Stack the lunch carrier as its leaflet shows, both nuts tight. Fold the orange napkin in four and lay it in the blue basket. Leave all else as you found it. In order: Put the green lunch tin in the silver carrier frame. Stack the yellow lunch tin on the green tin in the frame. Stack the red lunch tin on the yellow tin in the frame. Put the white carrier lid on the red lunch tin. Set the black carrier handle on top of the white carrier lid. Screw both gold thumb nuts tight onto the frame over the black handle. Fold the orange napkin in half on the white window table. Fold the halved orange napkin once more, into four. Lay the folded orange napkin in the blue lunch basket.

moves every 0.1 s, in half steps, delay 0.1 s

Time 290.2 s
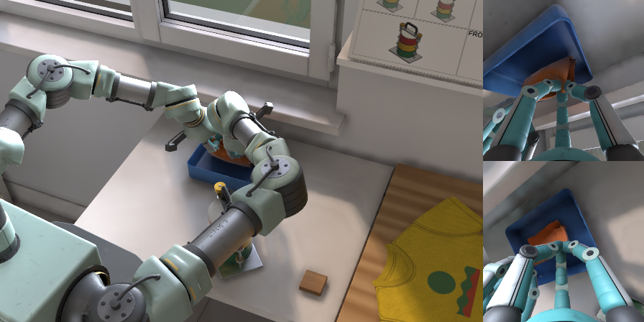C545 R489776540516587547517545412000t500492645i503502646m489501647e504714447 L467776551524587544409504542001t500505647i507492647m493493646e387703515

R517480539509500495500 L517480539509500495500e520508492
R510492525 L512492526
hold
hold
L496496498
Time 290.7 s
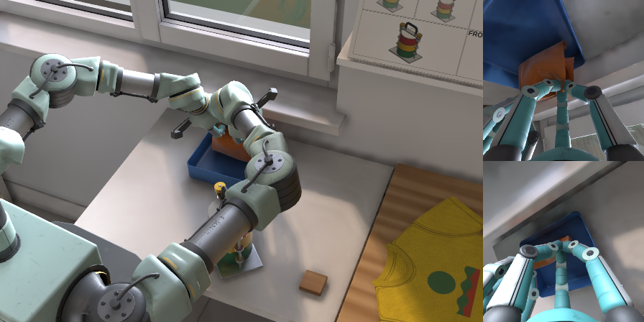C545 R492773547518584551518548414000t500492645i503502646m489501647e501715449 L470773558526584548409503542001t500505647i507492647m493493646e389703514

R498496499 L496498498
hold
R498498499
hold
hold
